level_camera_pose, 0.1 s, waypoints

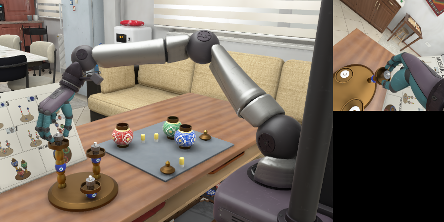R -304 378 899, 0 100 2, -70 2 -71, 34, tips 15 22 124, 24 71 125, 6 71 125, -10 40 66, -21 39 60. Base. Camera 566, 1 31 95, 100 -2 0
R424594475500600502430502429034t500500500i500500500m500500500r500500500l500500500 B500500500

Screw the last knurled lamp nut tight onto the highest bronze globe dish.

R424595475500600500469500405023t500506500i500496500m500493500
